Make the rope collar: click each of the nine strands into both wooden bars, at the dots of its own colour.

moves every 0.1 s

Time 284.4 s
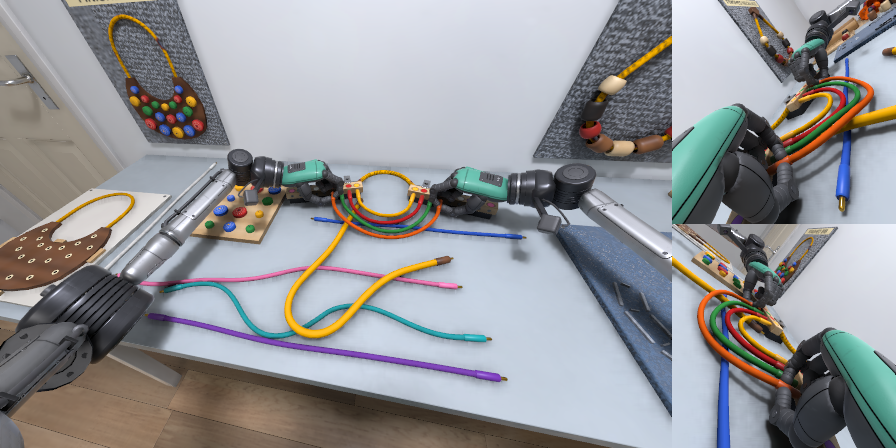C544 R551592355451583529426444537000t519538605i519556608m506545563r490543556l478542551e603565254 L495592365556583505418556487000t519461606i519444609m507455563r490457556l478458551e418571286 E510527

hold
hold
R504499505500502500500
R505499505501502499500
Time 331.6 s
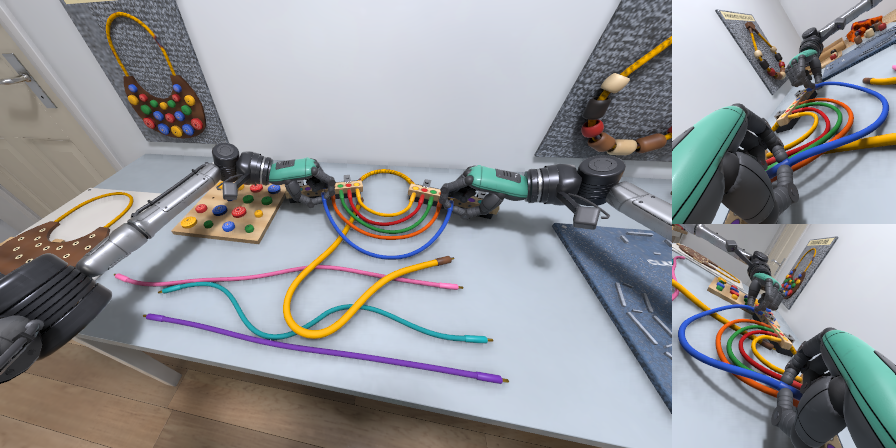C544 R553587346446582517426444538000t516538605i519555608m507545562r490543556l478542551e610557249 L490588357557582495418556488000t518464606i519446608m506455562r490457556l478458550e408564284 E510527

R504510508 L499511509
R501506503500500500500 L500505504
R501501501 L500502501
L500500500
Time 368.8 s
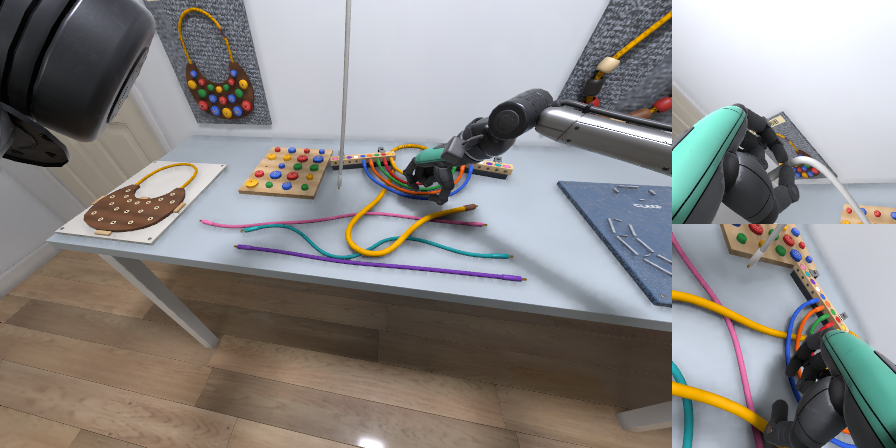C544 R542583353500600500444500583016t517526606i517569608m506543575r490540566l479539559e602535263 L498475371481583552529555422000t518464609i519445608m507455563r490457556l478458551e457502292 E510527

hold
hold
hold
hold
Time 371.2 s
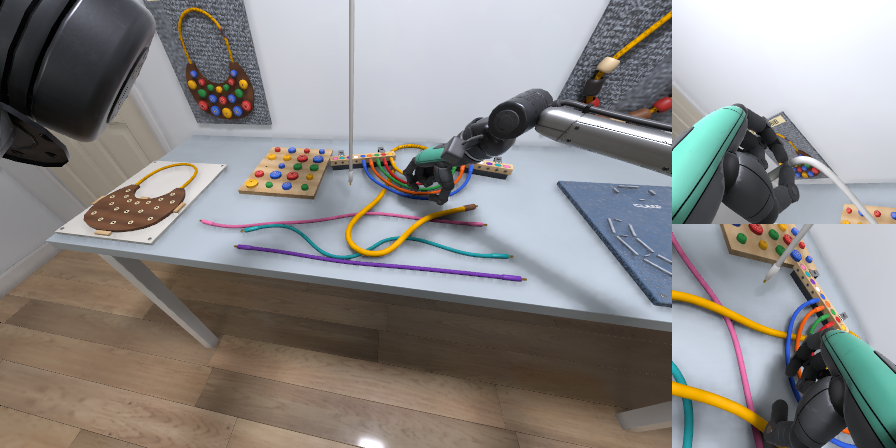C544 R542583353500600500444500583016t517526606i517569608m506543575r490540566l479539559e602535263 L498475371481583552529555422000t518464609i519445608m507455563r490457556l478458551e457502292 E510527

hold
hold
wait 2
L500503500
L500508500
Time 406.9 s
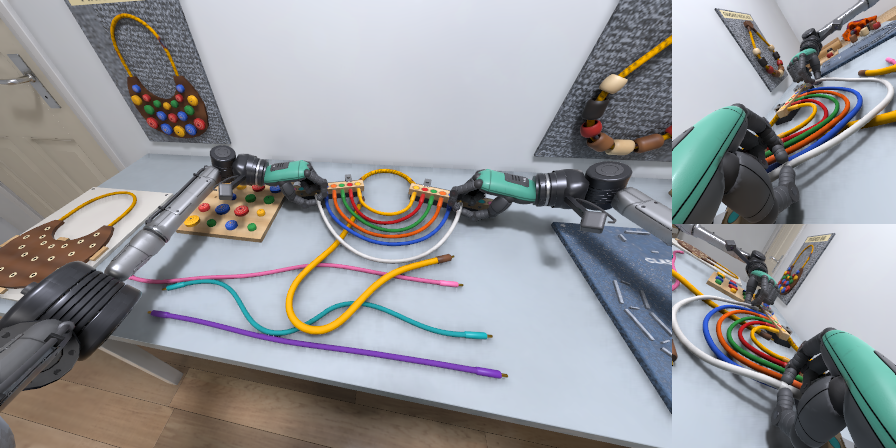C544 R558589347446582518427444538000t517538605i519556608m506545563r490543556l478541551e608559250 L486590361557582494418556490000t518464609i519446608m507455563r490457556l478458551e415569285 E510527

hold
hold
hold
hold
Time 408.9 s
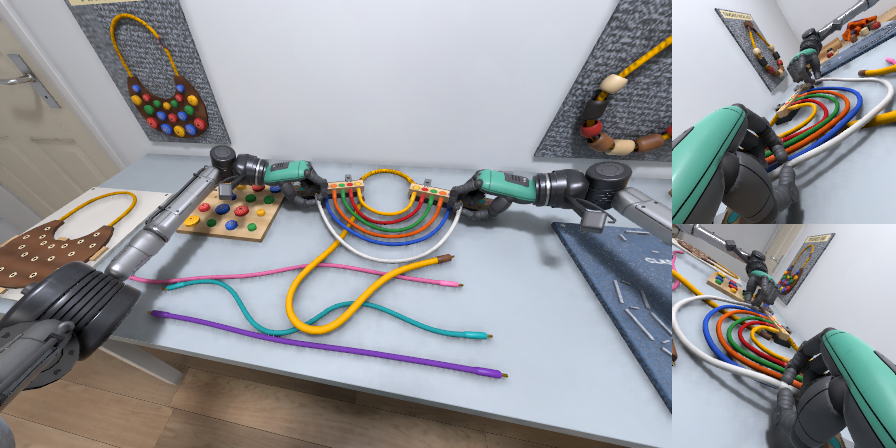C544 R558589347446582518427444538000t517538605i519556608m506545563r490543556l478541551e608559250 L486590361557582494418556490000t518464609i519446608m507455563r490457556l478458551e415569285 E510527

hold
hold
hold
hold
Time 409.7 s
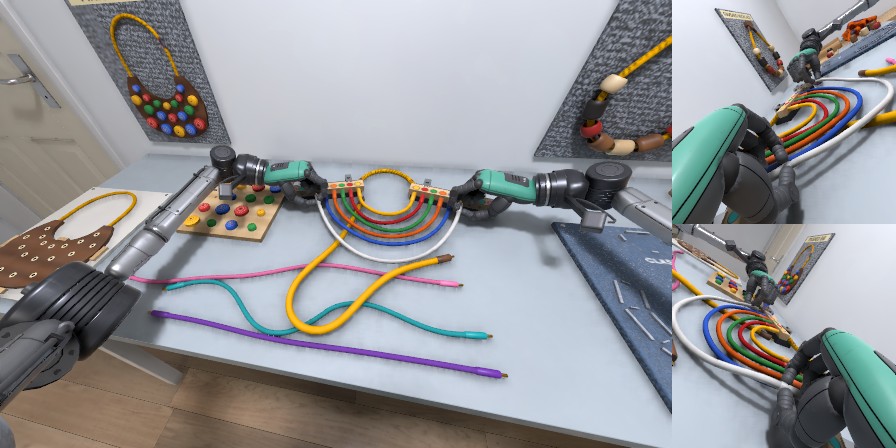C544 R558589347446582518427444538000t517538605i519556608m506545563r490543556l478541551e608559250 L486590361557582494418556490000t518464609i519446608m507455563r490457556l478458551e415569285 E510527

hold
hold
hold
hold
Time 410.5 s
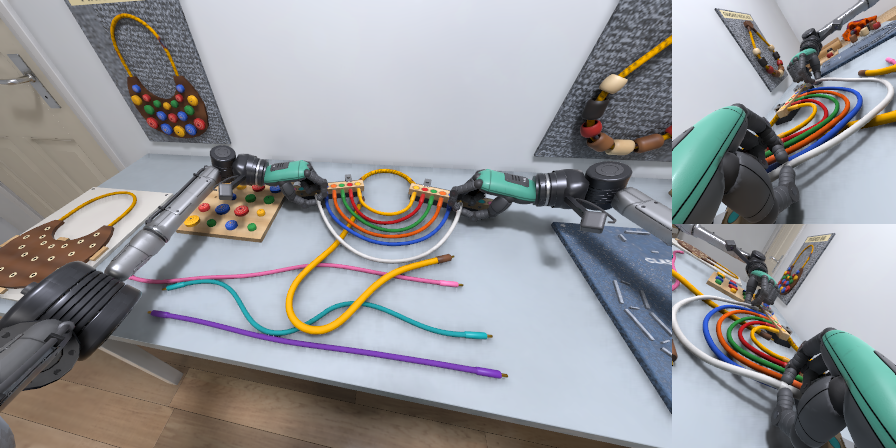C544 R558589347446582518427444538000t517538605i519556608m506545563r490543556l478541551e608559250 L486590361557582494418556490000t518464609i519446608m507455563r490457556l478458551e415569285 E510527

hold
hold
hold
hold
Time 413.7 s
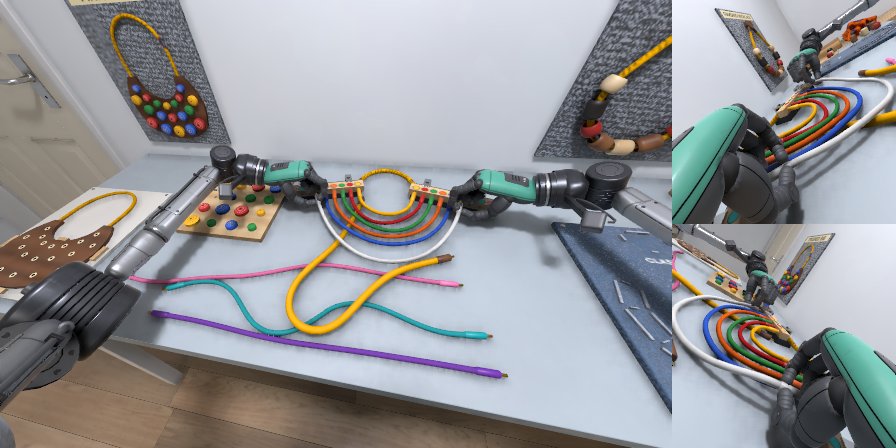C544 R558589347446582518427444538000t517538605i519556608m506545563r490543556l478541551e608559250 L486590361557582494418556490000t518464609i519446608m507455563r490457556l478458551e415569285 E510527

hold
hold
hold
hold
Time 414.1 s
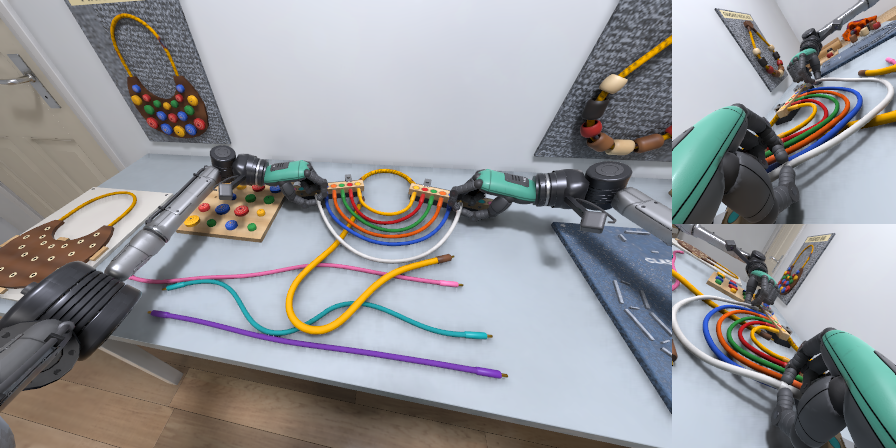C544 R558589347446582518427444538000t517538605i519556608m506545563r490543556l478541551e608559250 L486590361557582494418556490000t518464609i519446608m507455563r490457556l478458551e415569285 E510527

hold
hold
hold
hold
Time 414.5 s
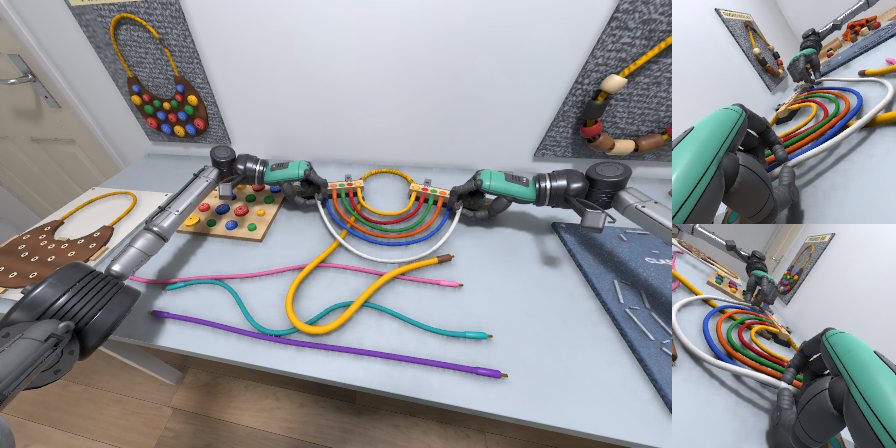C544 R558589347446582518427444538000t517538605i519556608m506545563r490543556l478541551e608559250 L486590361557582494418556490000t518464609i519446608m507455563r490457556l478458551e415569285 E510527

hold
hold
hold
hold
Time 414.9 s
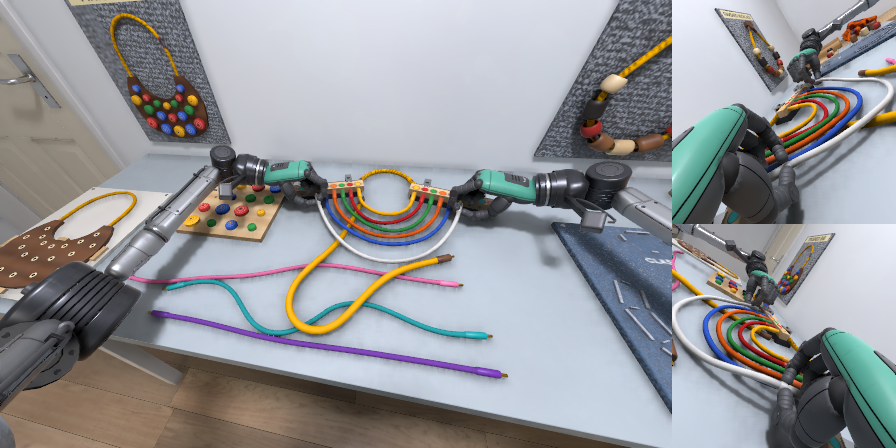C544 R558589347446582518427444538000t517538605i519556608m506545563r490543556l478541551e608559250 L486590361557582494418556490000t518464609i519446608m507455563r490457556l478458551e415569285 E510527

hold
hold
hold
hold
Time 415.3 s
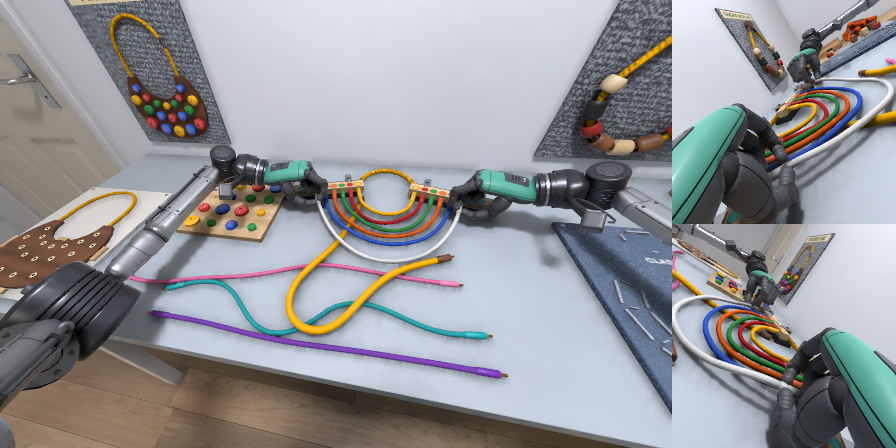C544 R558589347446582518427444538000t517538605i519556608m506545563r490543556l478541551e608559250 L486590361557582494418556490000t518464609i519446608m507455563r490457556l478458551e415569285 E510527

hold
hold
hold
hold
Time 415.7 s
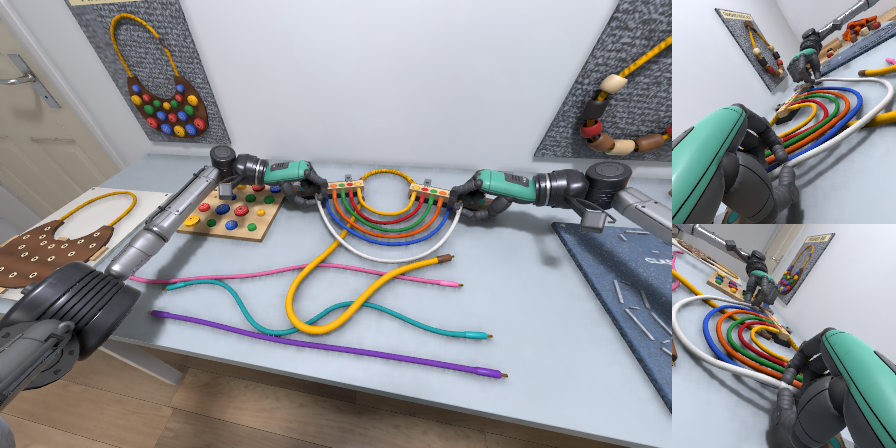C544 R558589347446582518427444538000t517538605i519556608m506545563r490543556l478541551e608559250 L486590361557582494418556490000t518464609i519446608m507455563r490457556l478458551e415569285 E510527

hold
hold
hold
hold
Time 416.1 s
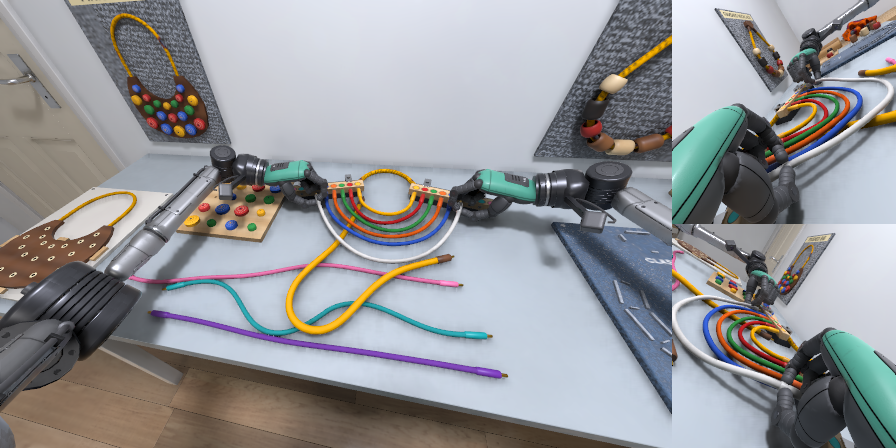C544 R558589347446582518427444538000t517538605i519556608m506545563r490543556l478541551e608559250 L486590361557582494418556490000t518464609i519446608m507455563r490457556l478458551e415569285 E510527

hold
hold
hold
hold
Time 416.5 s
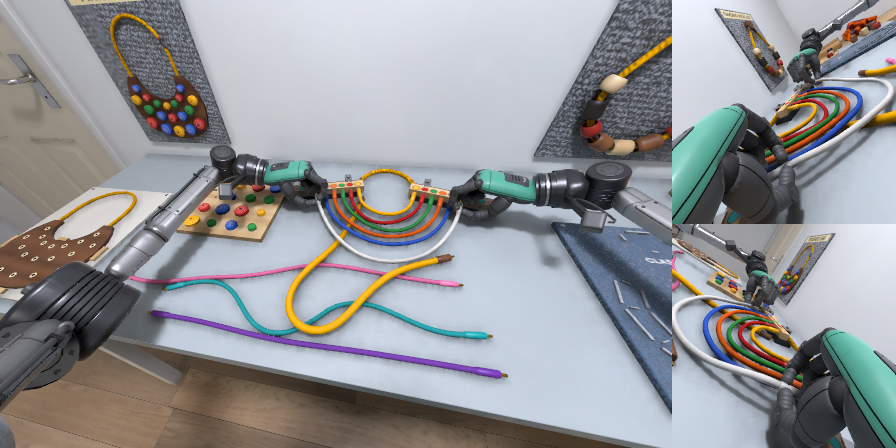C544 R558589347446582518427444538000t517538605i519556608m506545563r490543556l478541551e608559250 L486590361557582494418556490000t518464609i519446608m507455563r490457556l478458551e415569285 E510527

hold
hold
hold
hold
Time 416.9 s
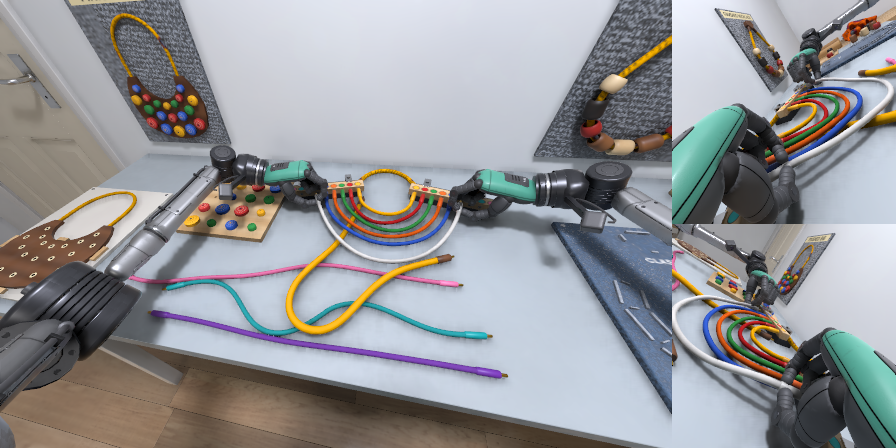C544 R558589347446582518427444538000t517538605i519556608m506545563r490543556l478541551e608559250 L486590361557582494418556490000t518464609i519446608m507455563r490457556l478458551e415569285 E510527

hold
hold
hold
hold
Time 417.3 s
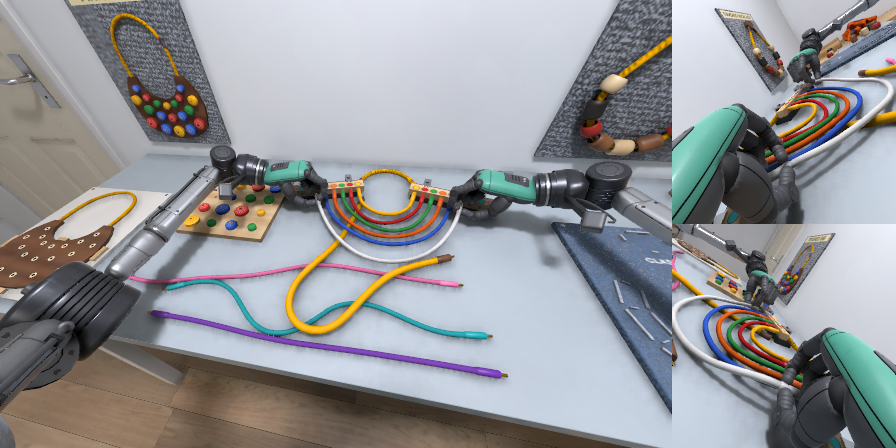C544 R558589347446582518427444538000t517538605i519556608m506545563r490543556l478541551e608559250 L486590361557582494418556490000t518464609i519446608m507455563r490457556l478458551e415569285 E510527

hold
hold
hold
hold
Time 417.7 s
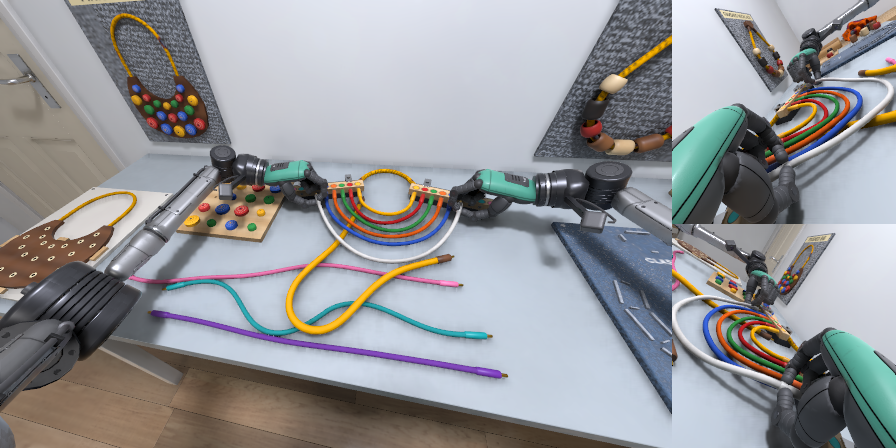C544 R558589347446582518427444538000t517538605i519556608m506545563r490543556l478541551e608559250 L486590361557582494418556490000t518464609i519446608m507455563r490457556l478458551e415569285 E510527

hold
hold
hold
hold
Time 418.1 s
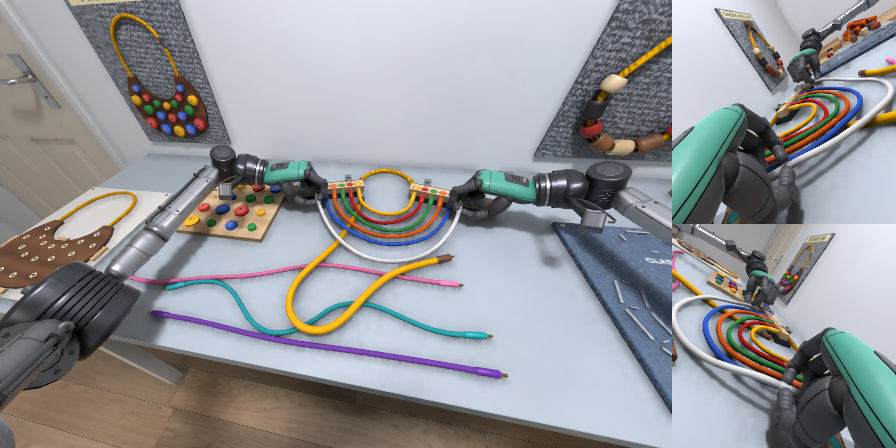C544 R558589347446582518427444538000t517538605i519556608m506545563r490543556l478541551e608559250 L486590361557582494418556490000t518464609i519446608m507455563r490457556l478458551e415569285 E510527

hold
hold
hold
hold
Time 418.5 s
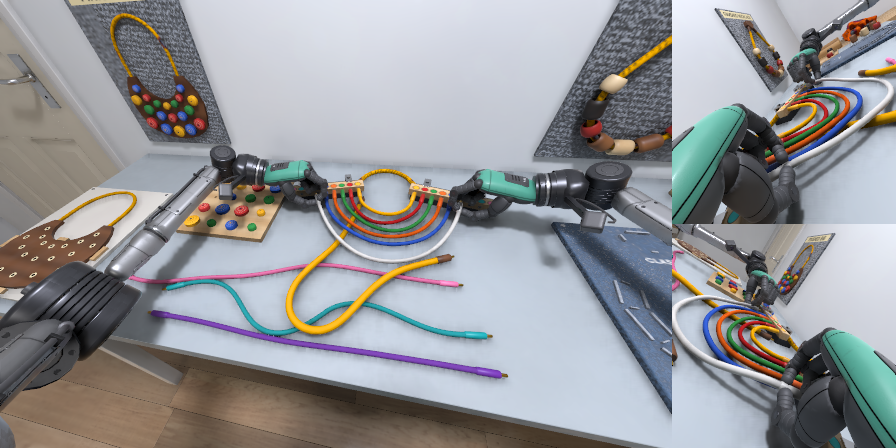C544 R558589347446582518427444538000t517538605i519556608m506545563r490543556l478541551e608559250 L486590361557582494418556490000t518464609i519446608m507455563r490457556l478458551e415569285 E510527

hold
hold
hold
hold
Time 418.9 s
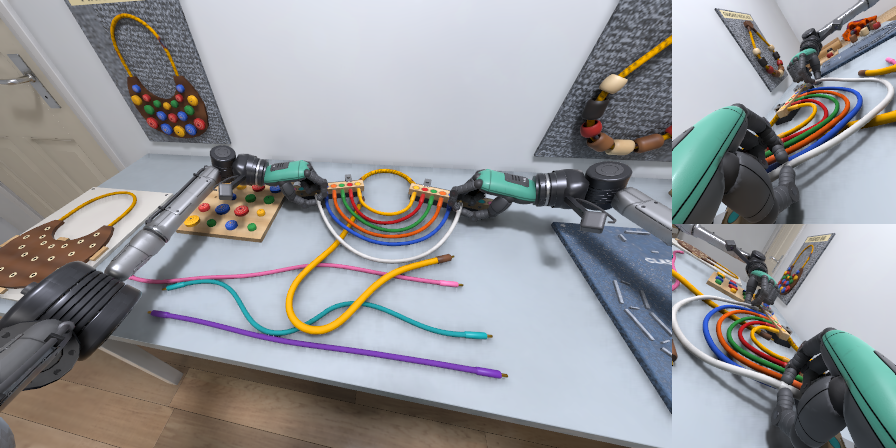C544 R558589347446582518427444538000t517538605i519556608m506545563r490543556l478541551e608559250 L486590361557582494418556490000t518464609i519446608m507455563r490457556l478458551e415569285 E510527

hold
hold
hold
hold
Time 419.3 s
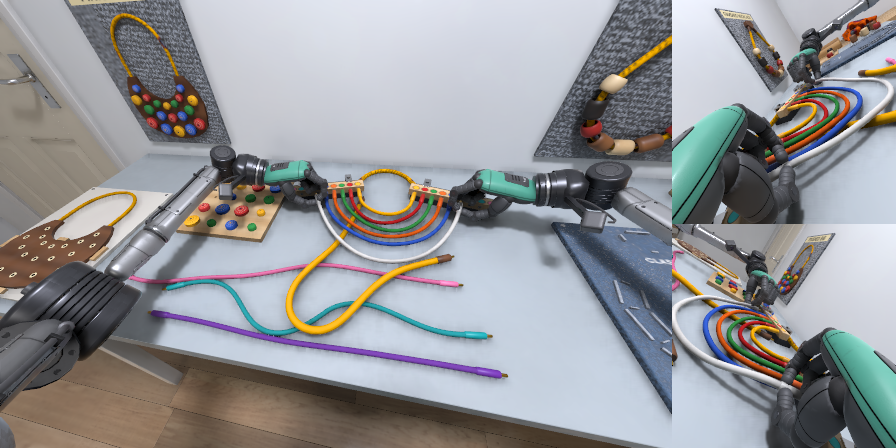C544 R558589347446582518427444538000t517538605i519556608m506545563r490543556l478541551e608559250 L486590361557582494418556490000t518464609i519446608m507455563r490457556l478458551e415569285 E510527

hold
hold
hold
hold
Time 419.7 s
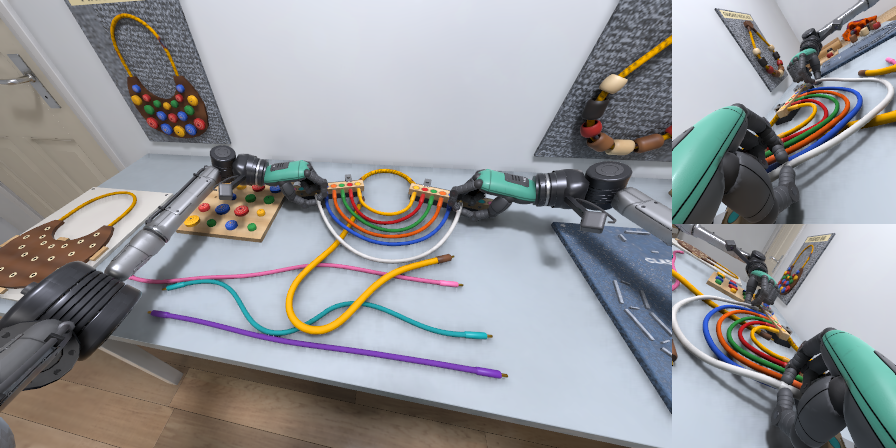C544 R558589347446582518427444538000t517538605i519556608m506545563r490543556l478541551e608559250 L486590361557582494418556490000t518464609i519446608m507455563r490457556l478458551e415569285 E510527

hold
hold
hold
hold
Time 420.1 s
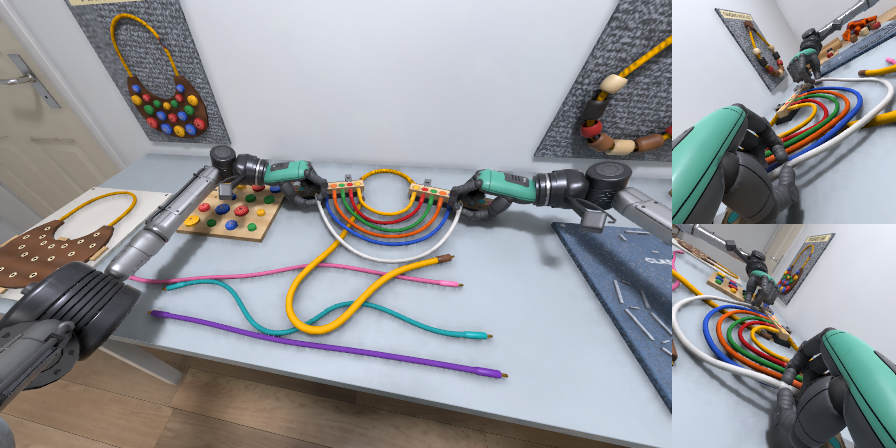C544 R558589347446582518427444538000t517538605i519556608m506545563r490543556l478541551e608559250 L486590361557582494418556490000t518464609i519446608m507455563r490457556l478458551e415569285 E510527

hold
hold
hold
hold
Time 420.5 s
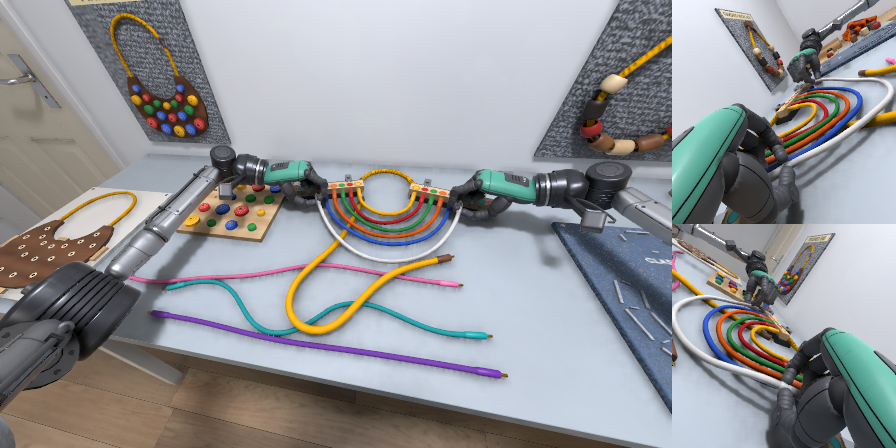C544 R558589347446582518427444538000t517538605i519556608m506545563r490543556l478541551e608559250 L486590361557582494418556490000t518464609i519446608m507455563r490457556l478458551e415569285 E510527

hold
hold
hold
hold
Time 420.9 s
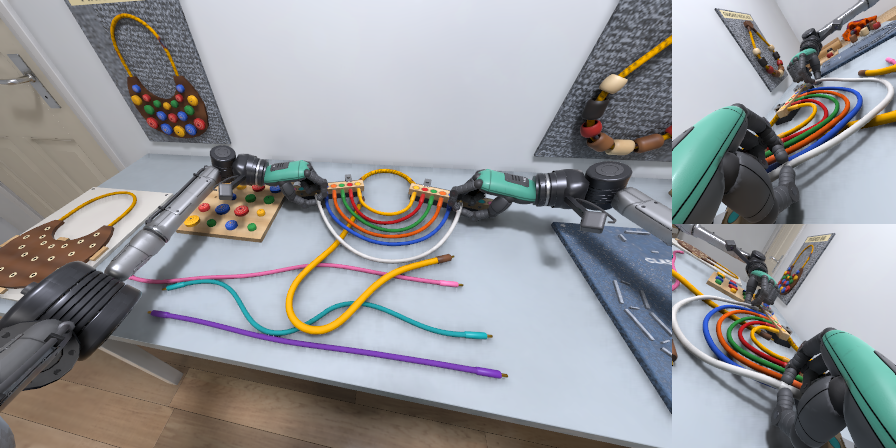C544 R558589347446582518427444538000t517538605i519556608m506545563r490543556l478541551e608559250 L486590361557582494418556490000t518464609i519446608m507455563r490457556l478458551e415569285 E510527

hold
hold
hold
hold
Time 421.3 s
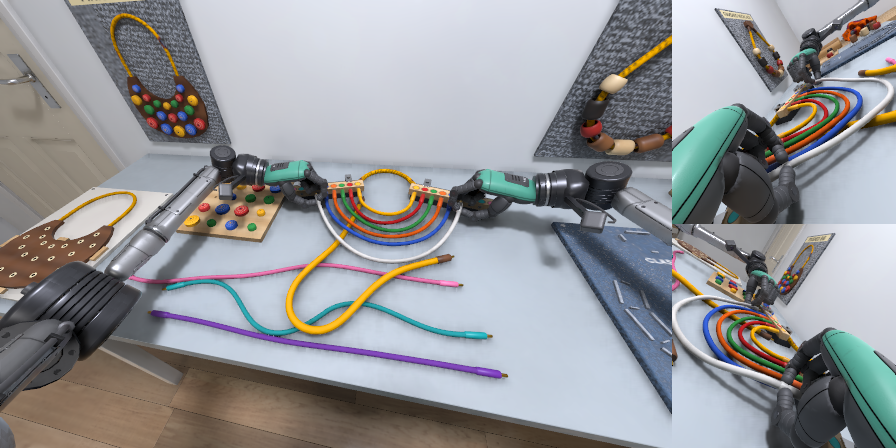C544 R558589347446582518427444538000t517538605i519556608m506545563r490543556l478541551e608559250 L486590361557582494418556490000t518464609i519446608m507455563r490457556l478458551e415569285 E510527

hold
hold
hold
hold
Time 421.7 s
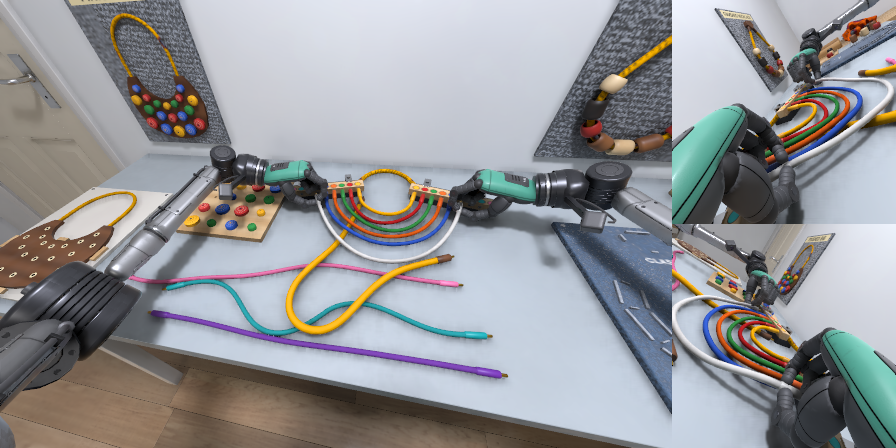C544 R558589347446582518427444538000t517538605i519556608m506545563r490543556l478541551e608559250 L486590361557582494418556490000t518464609i519446608m507455563r490457556l478458551e415569285 E510527

hold
hold
hold
hold
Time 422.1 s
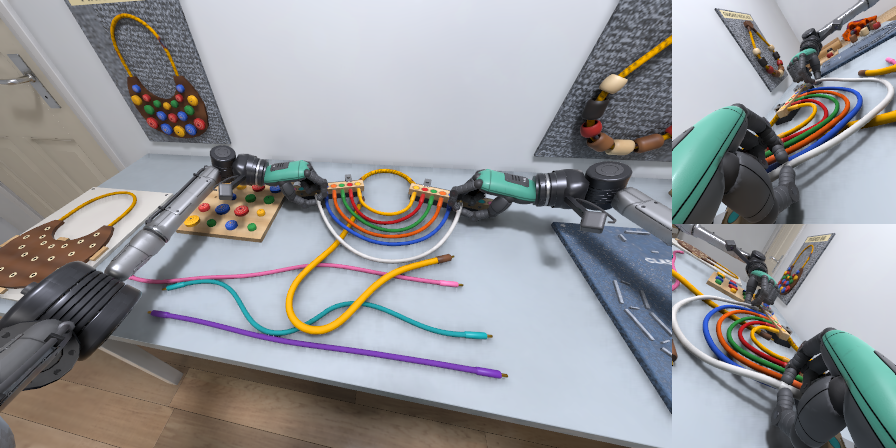C544 R558589347446582518427444538000t517538605i519556608m506545563r490543556l478541551e608559250 L486590361557582494418556490000t518464609i519446608m507455563r490457556l478458551e415569285 E510527

hold
hold
hold
hold
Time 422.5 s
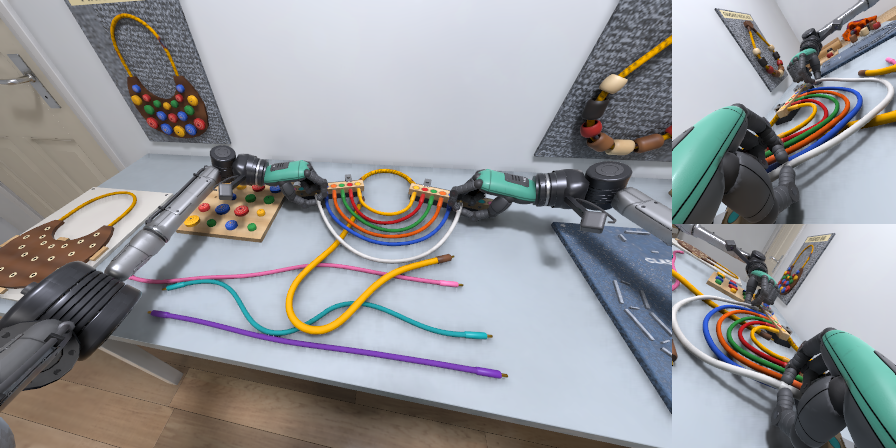C544 R558589347446582518427444538000t517538605i519556608m506545563r490543556l478541551e608559250 L486590361557582494418556490000t518464609i519446608m507455563r490457556l478458551e415569285 E510527

hold
hold
hold
hold
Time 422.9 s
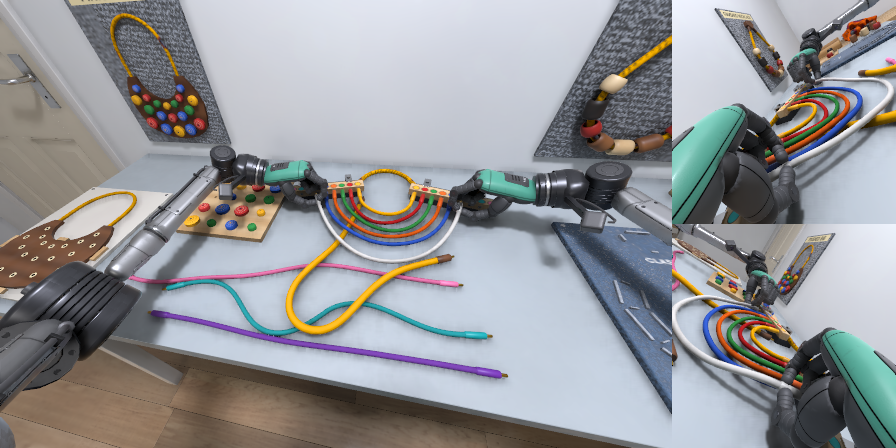C544 R558589347446582518427444538000t517538605i519556608m506545563r490543556l478541551e608559250 L486590361557582494418556490000t518464609i519446608m507455563r490457556l478458551e415569285 E510527

L500499500500501500500
R501501500498499501500 L500500500500505500500
R501503501497499501500 L500500501499508499500
R501504502497499501500 L500501501498510499500
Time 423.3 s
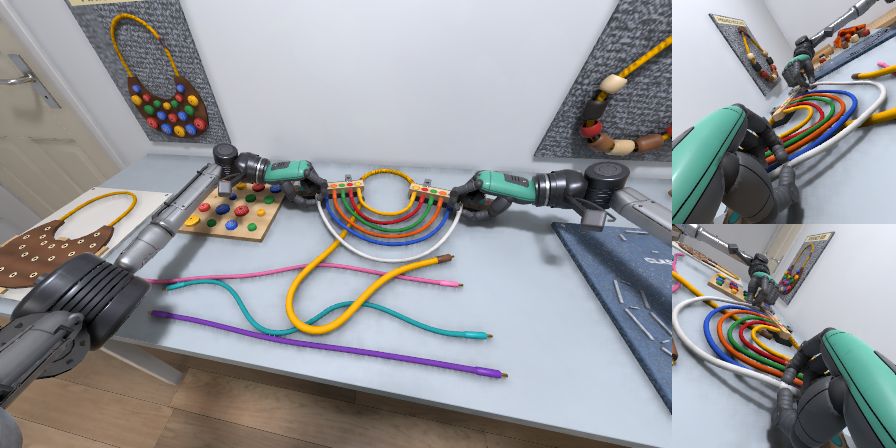C544 R559590347445582515427444539000t517538605i519556608m506545563r490543556l478541551e608559251 L486590361557581489418557496000t518464609i519446608m507455563r490457556l478458551e418567288 E510527

R501504502497499501500 L500500501499510499500
R501503502 L500500501499507500500
R501503502 L500501502
R501501503 L499501504
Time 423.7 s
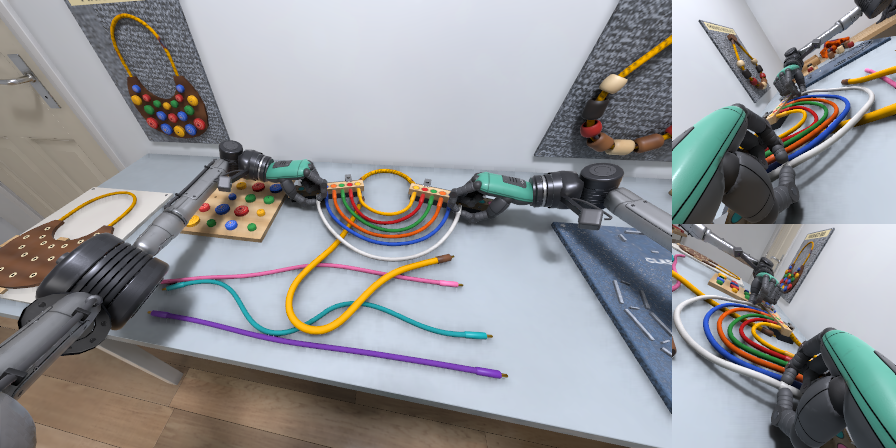C544 R559592348444582513427444540000t517538605i519556608m506545563r490543556l478541551e606560253 L486591361556581483418557502000t518464609i519446608m507455563r490457556l478458551e425563292 E510527

R502500504 L499500504
R503499505 L500499506
R503500505 L500500506
hold
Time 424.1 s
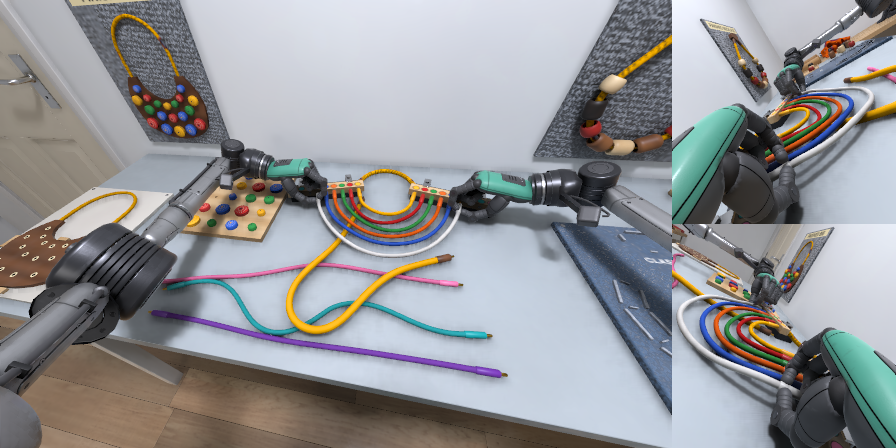C544 R560592350444582512427444540000t517538605i519555608m506545563r490543556l478541551e604560255 L486591363556581483418557502000t518464609i519446608m507455563r490457556l478458551e428561294 E510527

L499500503
hold
hold
hold
R504500503501500500500 L498500503501501500500
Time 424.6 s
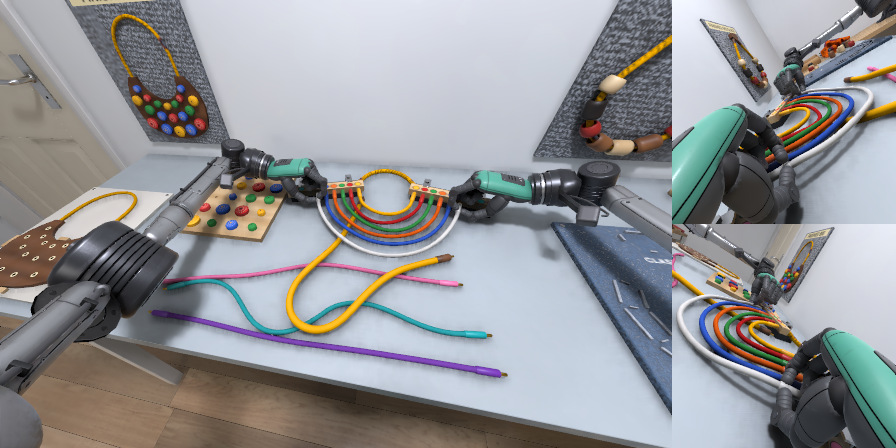C544 R560592350444582513427444540000t517538605i519555608m506545563r490543556l478541551e604560255 L486591364556581483418557502000t518464609i519446608m507455563r490457556l478458551e429560295 E510527

R506500504501499500500 L497500505502502500500
R507500505502499499500 L497500506503501500500
R507500506503501498500 L498500506503499500500
R506500507504503498500 L498501507505497500500
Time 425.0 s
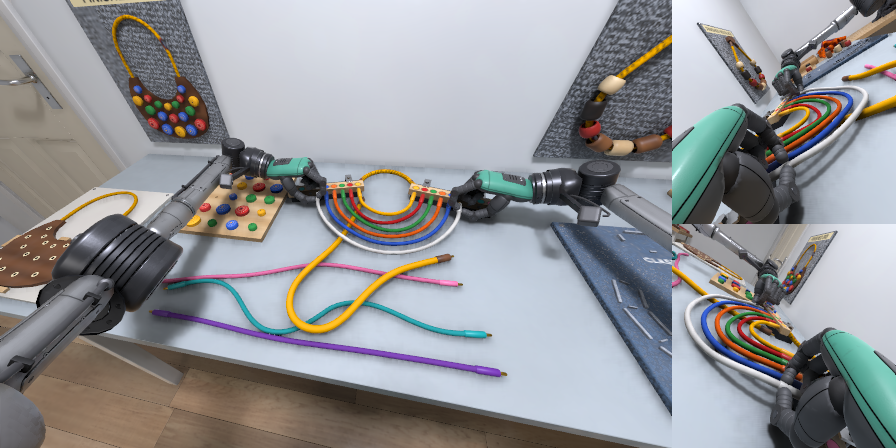C544 R561592351445582514426444537000t518538605i519556608m506545563r490543556l478541551e603560257 L485591365556582485418557505000t519464610i519446608m507455563r490457556l478458551e430559296 E510527

R506500508505505497500 L498501507506496500500t504470475i506524480
R506500507505505498500 L497500507505496500500
R506500507504504498500 L497500506504497500500i505522483
L500501503502499499500t502476482i505520485
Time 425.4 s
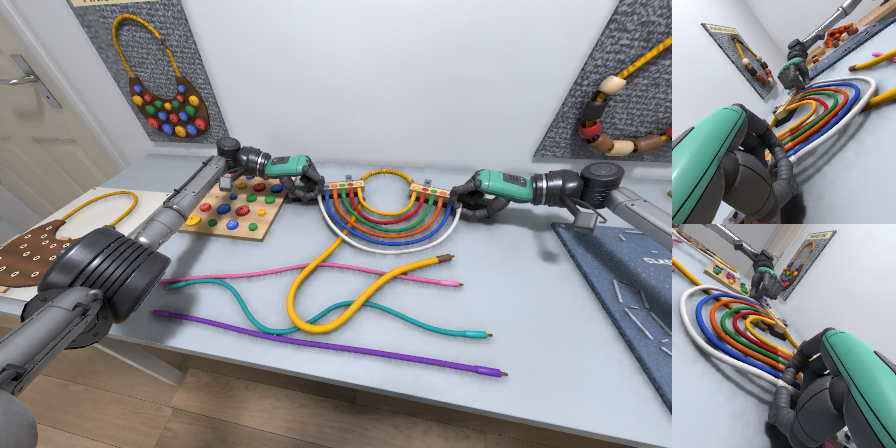C544 R561592352448583522426444537000t520538605i519556608m506545563r490543556l478541551e606560254 L485591367556583494417556505000t521458606i520450606m507455563r490457556l478458551e426562294 E510527

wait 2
Lt502477481i505520484
hold
Lt501479482i504519485m500499499r500499498l500500499
Lt500483486i503515489m500499497l500499498
Lt500488490i503511492r500499498
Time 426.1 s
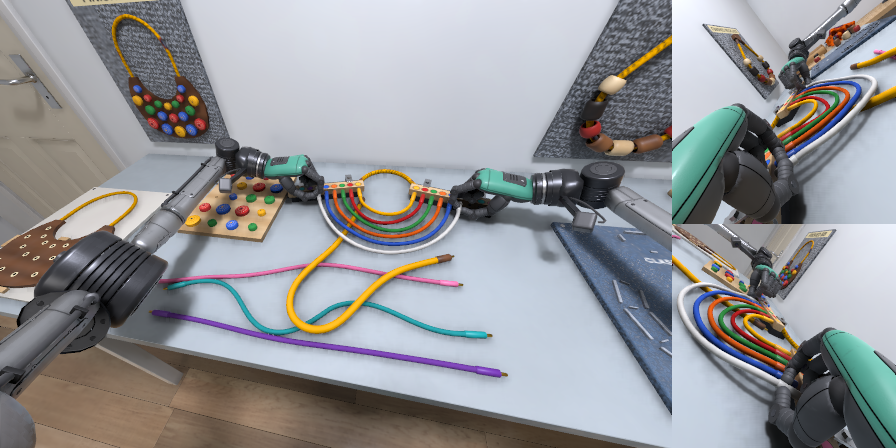C544 R561592352449583522426444537000t519538605i519556608m506545563r490543556l478541551e606560254 L484591367556582495418557505000t521458606i520450606m507454561r490456555l477457550e425562293 E510527

Lt498493494i501506496m500499497r500499498l500499498
Lt498495494i501504497m499500500r500500499l500500499
Lt498502497i500495500m500501505r500503502l500501501
Lt497511501i498487502m500502509r500501507l502504508
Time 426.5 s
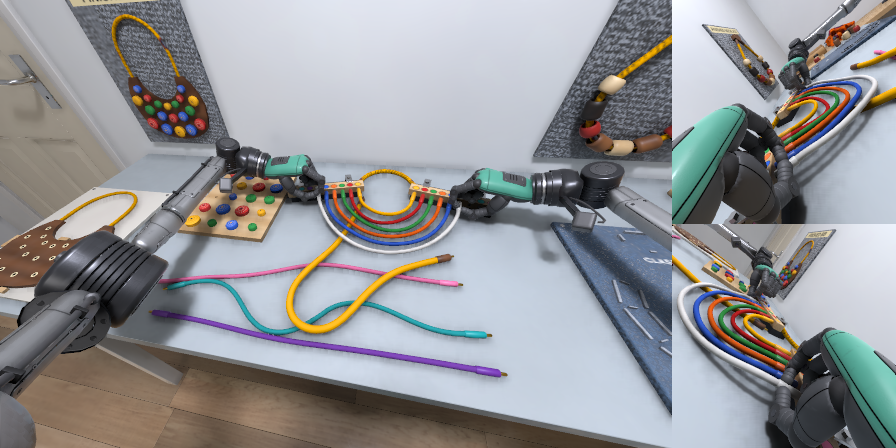C544 R561592352449583522426444537000t519539605i519556608m506545563r490543556l478541551e605560254 L485591367556582495418557505000t520459604i520447605m507455563r490458555l477458550e425562293 E510527

Lt498514501i498484503m500502509r500503512l502504510
Lt497514502i498489502m500500506
Rt502524483i505476481 Lt496511502i499496501m500500506
L500505496496502500500t496507501i500501500m500501505
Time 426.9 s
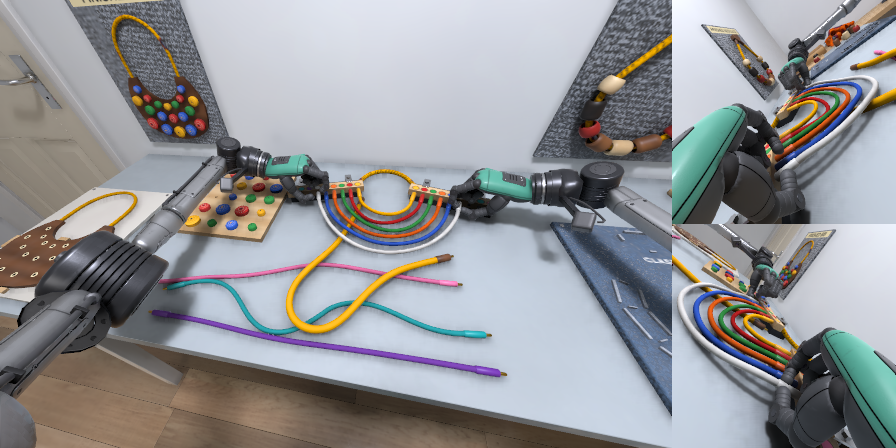C544 R561592352449583522426444537000t519539606i519556608m506545563r490543556l478541551e605560254 L485590367556583495418556505010t520470606i518434608m507456572r490460566l479461559e425562293 E510527

L504507486490504500500t495505500l500500501
L506507483489505499500t496502500i500502500
L506503489493503499500t499498499
Lt502496500
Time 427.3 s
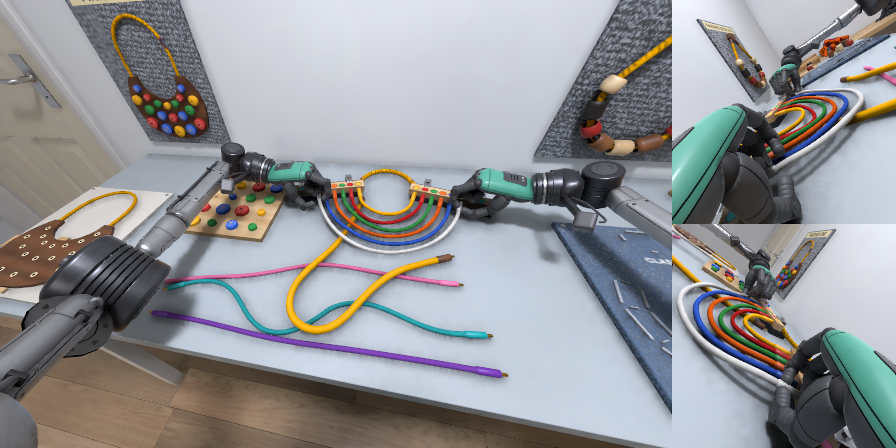C544 R561592352449583522426444537000t520539606i519556609m506545563r490543556l478541551e606560253 L487592361556581484418557502011t515472606i518436608m507457574r490460566l479461560e426564292 E510527

Lt502496499
Lt502497500i500501500
Lt501499501
Lt500497501i500505500
Lt500497501i501505500
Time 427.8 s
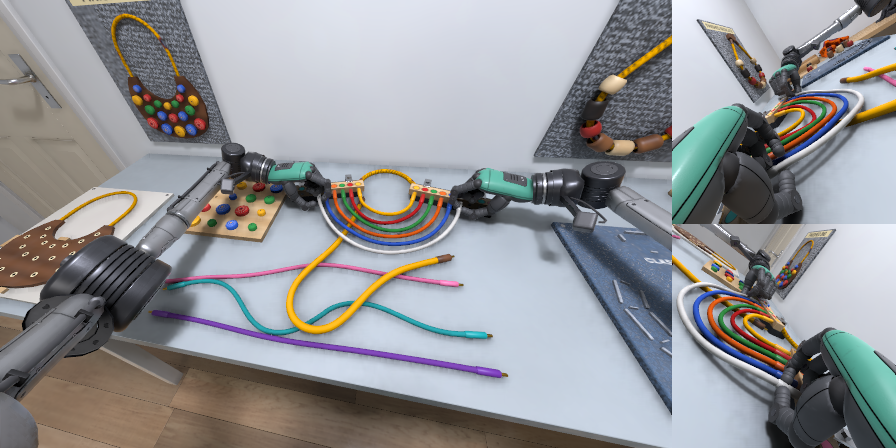C544 R561592352449583522426444537000t520539606i519556609m506545563r490543556l478541551e606560253 L487592361556581483418557502007t518469606i518437608m507457574r490460566l479461560e426564292 E510527

Lt500496500i501506500
Li501506500
Lt500498500i500506500
Lt500498500i500506499
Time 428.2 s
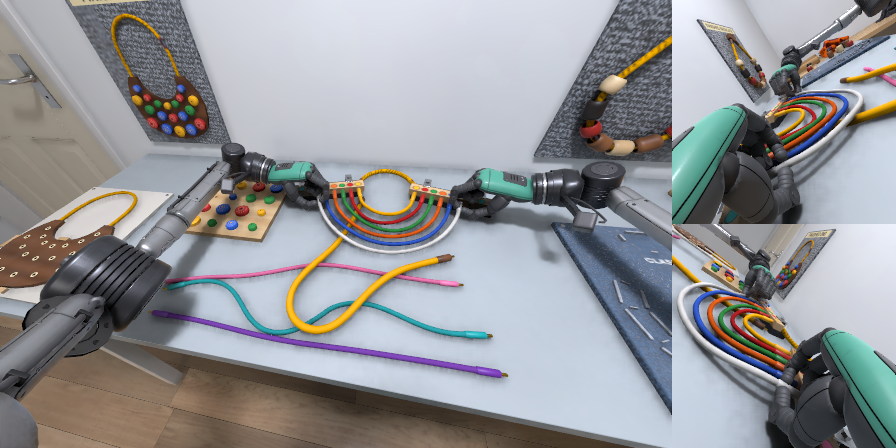C544 R561592352449583522426444537000t520539606i519556609m506545563r490543556l478541551e606560253 L487592361556581483418557502000t518465607i519444609m507457574r490460566l479461560e426564292 E510527

Lt500497500i501506499
Lt500496499i501506498
Lt500500499i500503498
Lt501489494i502512492m500499498r500500499l500499499
